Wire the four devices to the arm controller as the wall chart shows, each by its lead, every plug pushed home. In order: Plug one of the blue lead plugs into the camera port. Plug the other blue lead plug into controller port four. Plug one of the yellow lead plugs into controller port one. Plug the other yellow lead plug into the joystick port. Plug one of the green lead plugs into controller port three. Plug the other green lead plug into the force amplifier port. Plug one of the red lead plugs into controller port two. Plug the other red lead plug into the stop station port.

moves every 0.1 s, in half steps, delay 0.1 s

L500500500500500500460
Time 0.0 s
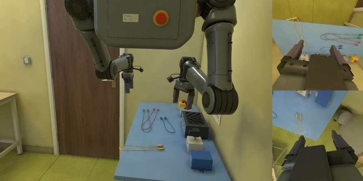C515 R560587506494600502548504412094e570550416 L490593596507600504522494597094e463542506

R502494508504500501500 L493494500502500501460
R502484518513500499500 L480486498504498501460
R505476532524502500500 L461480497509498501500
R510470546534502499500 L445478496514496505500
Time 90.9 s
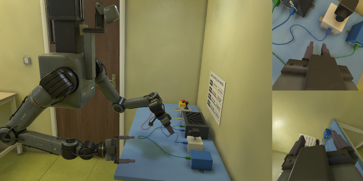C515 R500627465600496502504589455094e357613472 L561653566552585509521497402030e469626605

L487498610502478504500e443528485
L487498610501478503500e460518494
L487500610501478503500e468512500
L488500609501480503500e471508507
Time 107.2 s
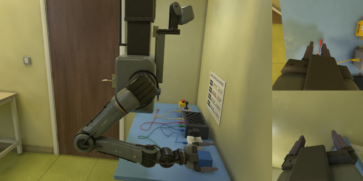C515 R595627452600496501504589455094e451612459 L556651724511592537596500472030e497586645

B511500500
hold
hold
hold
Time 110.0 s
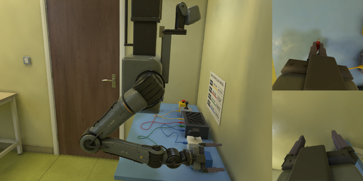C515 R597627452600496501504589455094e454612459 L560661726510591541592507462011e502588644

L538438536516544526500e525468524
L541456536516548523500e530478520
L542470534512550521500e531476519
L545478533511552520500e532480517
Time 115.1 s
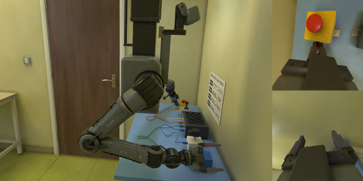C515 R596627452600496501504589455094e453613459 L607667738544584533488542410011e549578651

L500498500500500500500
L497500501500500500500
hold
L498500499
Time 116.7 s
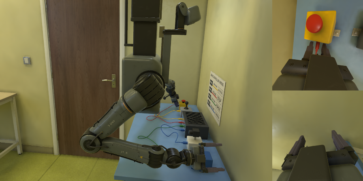C515 R597627452600496501504589455094e454613459 L606667737543584534488542410030e545577652

L485478494e456486511
L483474493e450484512
L482472495e453484509
L479470495498500499535e455488505
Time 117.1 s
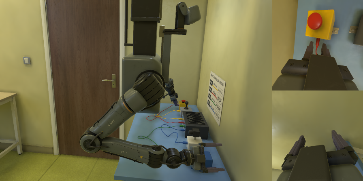C515 R597627452600496502504589455094e454612459 L602662736543584534488542410030e535574654

L472462498
L463454501
L457444507e445492499
L450438512e450506495
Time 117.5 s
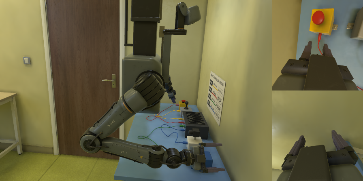C515 R597627452600496502504589455094e454612459 L596653736543584533488542410055e523571655

L448438515e461512493
L453448516e475508495
L463458516e487510494
L471470514500500500500e495508497
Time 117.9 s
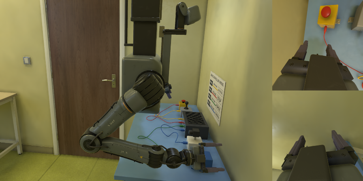C515 R597627452600496502504589455094e454612459 L585641740543584533488542410065e517573654

L482482509e499506497
hold
hold
L500500500
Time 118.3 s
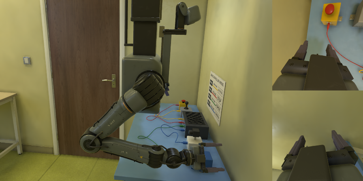C515 R597627452600496501504589455094e454612459 L582637741543584533488542410065e517574654

hold
hold
hold
hold
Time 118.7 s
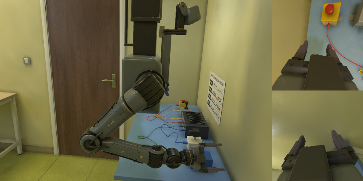C515 R597627452600496501504589455094e454612459 L582637741543584533488542410065e517574654

hold
hold
hold
hold
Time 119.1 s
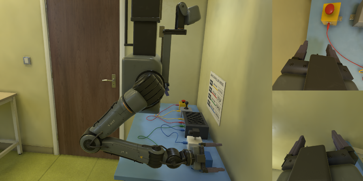C515 R597627452600496501504589455094e454612459 L582637741543584533488542410065e517574654

done
